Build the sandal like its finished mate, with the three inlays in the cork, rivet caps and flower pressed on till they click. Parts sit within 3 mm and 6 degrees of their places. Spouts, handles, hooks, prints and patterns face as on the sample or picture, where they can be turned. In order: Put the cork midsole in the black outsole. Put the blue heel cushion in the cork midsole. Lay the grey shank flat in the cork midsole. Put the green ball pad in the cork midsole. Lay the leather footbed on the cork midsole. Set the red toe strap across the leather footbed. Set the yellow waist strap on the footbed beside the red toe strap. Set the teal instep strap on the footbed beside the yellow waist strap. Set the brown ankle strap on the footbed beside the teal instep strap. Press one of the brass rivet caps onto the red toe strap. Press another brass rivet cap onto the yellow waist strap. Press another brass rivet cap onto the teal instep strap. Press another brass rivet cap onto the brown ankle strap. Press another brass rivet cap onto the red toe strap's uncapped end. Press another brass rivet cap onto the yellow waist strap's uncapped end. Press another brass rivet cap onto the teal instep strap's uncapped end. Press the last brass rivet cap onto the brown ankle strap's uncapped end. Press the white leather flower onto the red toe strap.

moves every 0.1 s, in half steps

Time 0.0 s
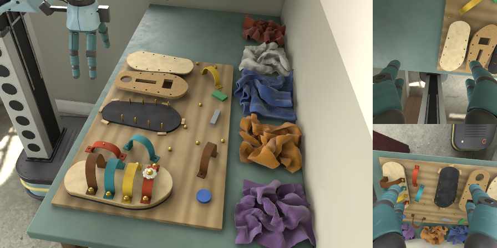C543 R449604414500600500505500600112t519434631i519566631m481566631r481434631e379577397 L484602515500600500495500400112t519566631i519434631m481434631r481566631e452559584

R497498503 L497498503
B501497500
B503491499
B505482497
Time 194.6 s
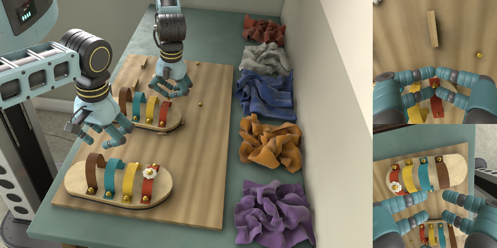C543 R459631371500600499405500531020t519482609i519518609m481518609r481482609e409563315 L493654442500600500596500471000t518508608i519494608m481492609r481509609e474578513

hold
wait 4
L501500504
hold
hold
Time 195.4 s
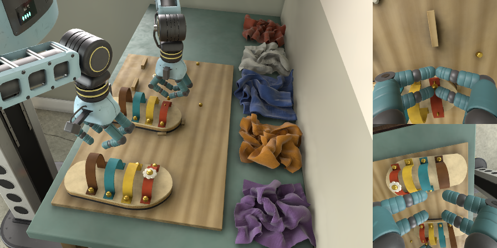C543 R459631371500600499405500531020t519482609i519518609m481518609r481482609e409563315 L493654442500600500596500471000t518508608i519494608m481492609r481509609e474578513

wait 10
L496504499
L495508497
L495512497
L498512498
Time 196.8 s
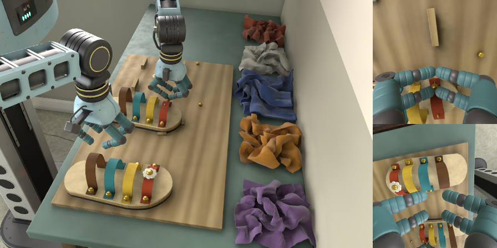C543 R459631371500600499405500531020t519482609i519518609m481518609r481482609e409563315 L493655441500600500596500471000t518508608i519494608m481492609r481509609e474578512

L498512500
L498512500
L498514500
L498516502
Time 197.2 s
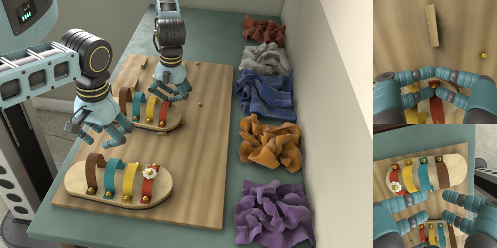C543 R459631371500600499405500531020t519482609i519518609m481518609r481482609e409563315 L493657441500600500596500471000t518508608i519494608m481492609r481509609e474579512

L498520502
L498524502
L498528502
L498528502
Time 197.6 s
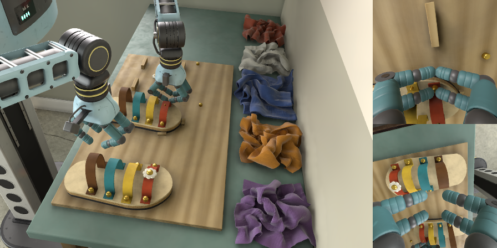C543 R459630371500600499405500531020t519482609i519518609m481518609r481482609e410563315 L493659441500600499596500471000t518508608i519494608m481491606r481509606e474580512

L498528502
L498528502m500503502
L498528502m500503503
L498526502r500497503
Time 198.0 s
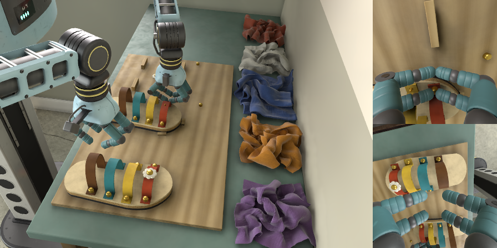C543 R459630371500600499405500531020t519482609i519518609m481518609r481482609e410563315 L493659441500600498596499471000t518508608i519494608m481491604r481509604e474581512

L498514502
L498502502
L498492502
L496484503
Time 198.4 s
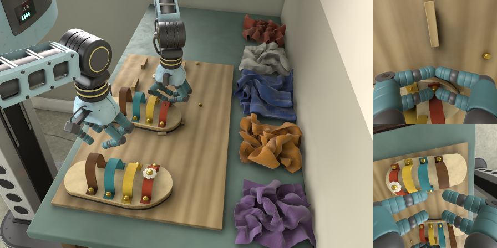C543 R459631371500600499405500531020t519482609i519518609m481518609r481482609e410563315 L493659441500600499596500471000t518508608i519494608m481491606r481509606e474581512

L496486503
hold
hold
hold
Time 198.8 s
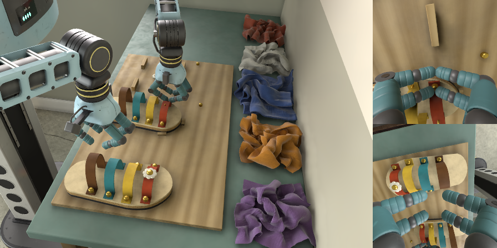C543 R459630371500600499405500531020t519482609i519518609m481518609r481482609e409563315 L493657441500600500596500471000t518508608i519494608m481492609r481509609e474580512

L498496502
hold
Lt500501501i500499500m500501499r500498499
L498500502t500504501i500495500m500497499r500503499
Lt500509501i500490501m500492500r500508500
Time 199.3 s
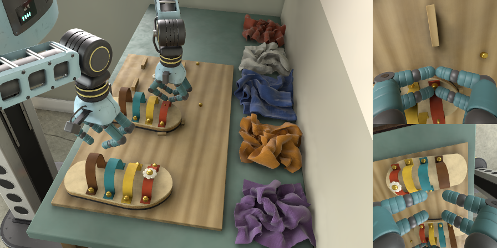C543 R459630371500600499405500531020t519482609i519518609m481518609r481482609e409563315 L493657441500600500596500471000t518509608i519492608m481491609r481509609e474579512

L498498502t500509501i500490501m500491500r500510500
L506494503
L519486505500498498500i500496500m500496500
L542486512500492498500r500501500
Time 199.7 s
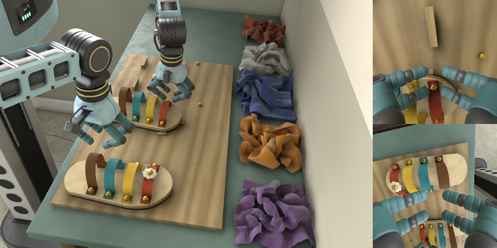C543 R459630371500600499405500531020t519482609i519518609m481518609r481482609e409563315 L494656441500600500596500471019t518518609i519483609m481483609r481518609e474579512

L571492518500486500500
L590500524500482500500
L594508525500482500500
L586512524500484498500
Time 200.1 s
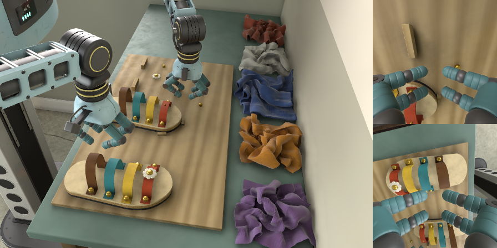C543 R459630371500600499405500531020t519482609i519518609m481518609r481482609e409563315 L507656444499600500598501479020t518518609i519482609m481482609r481518609e474579510

L569512521500486498500
L551508515
hold
hold
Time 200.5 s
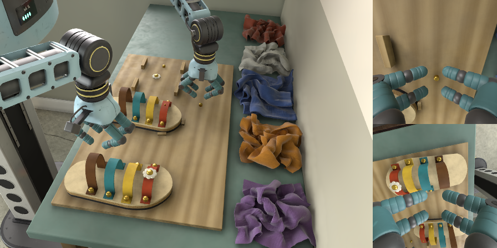C543 R459630371500600499405500531020t519482609i519518609m481518609r481482609e409563315 L517657447500600500599500485020t518518609i519482609m481482609r481518609e475581507

hold
hold
hold
L498508500
L498518500
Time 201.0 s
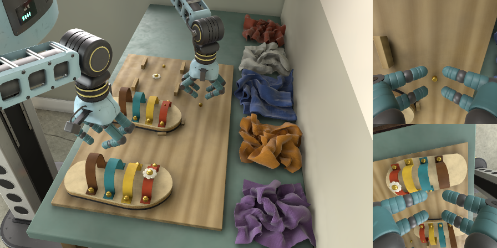C543 R459630371500600499405500531020t519482609i519518609m481518609r481482609e409563315 L517658447500600500599500486020t518518609i519482609m481482609r481518609e475581507

L498526502498498500500
L498530502
L500526502
L500520502
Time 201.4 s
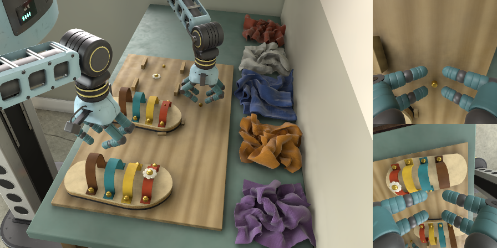C543 R459630371500600499405500531020t519482609i519518609m481518609r481482609e409563315 L517662447500600500599500486020t518518609i519482609m481482609r481518609e474583506

L498512502
hold
hold
hold
Lt500495500i500505500m500505500r500495500
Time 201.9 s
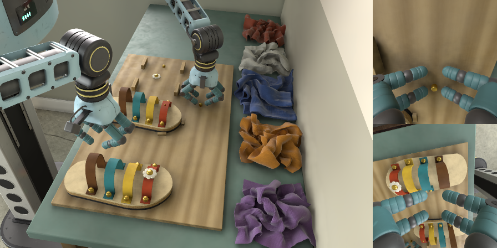C543 R459630371500600499405500531020t519482609i519518609m481518609r481482609e409563315 L517664447500600500599500486020t518518609i519482609m481482609r481518609e474584506

hold
Lt500495500i500505500m500505500r500495500
Lt500495500i500505500m500505500r500495500
Lt500495500i500505500m500505500r500495500
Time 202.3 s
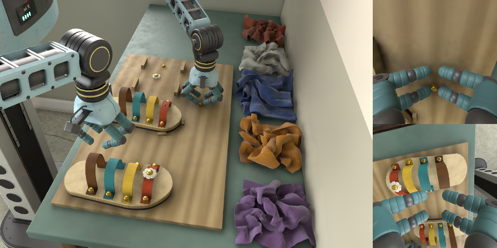C543 R459631371500600499405500531020t519482609i519518609m481518609r481482609e409563315 L517664447500600500599500486008t518512609i519488609m481487609r481512609e474584506

Lt500495500i500505500m500505500r500495500
Lt500495500i500505500m500505500r500495500
Lt500496500i500505500m500501500r500500501
Lt500499499i500501499m500501499r500499499
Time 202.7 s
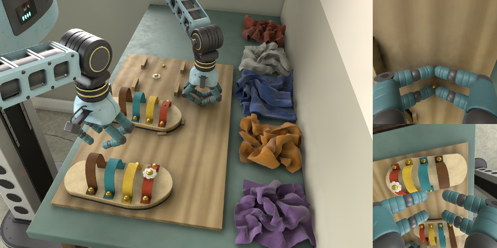C543 R459630371500600499405500531020t519482609i519518609m481518609r481482609e409563315 L517664447500600499599500486000t518506609i519493609m481491609r481509609e474584506

Lt500500498i500501498m500502498r500498498
hold
L498498500t500498499i500502499m500504498r500496498
L496494501i500502499
L492478501
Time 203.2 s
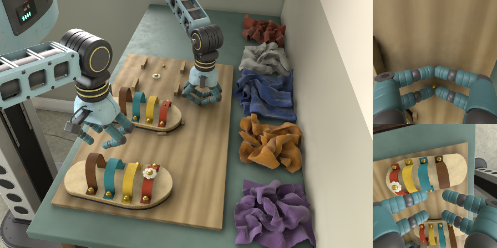C543 R459631371500600499405500531020t519482609i519518609m481518609r481482609e409563315 L517663447500600500599500486000t518506609i519493608m481491609r481509609e474584506

L480462501
L451450499e504466528
L419446497e501464538
L393454497
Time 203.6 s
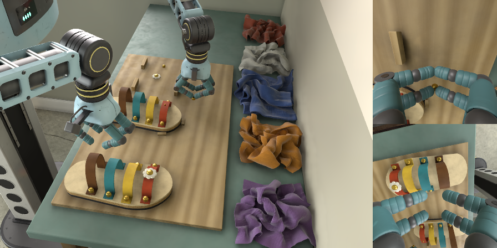C543 R459631371500600499405500531020t519482609i519518609m481518609r481482609e409563315 L509656446501600499599499486000t518506609i519493608m481491609r481509609e474579511

L378468495
L378484495
L388494495502502502500
L407502497
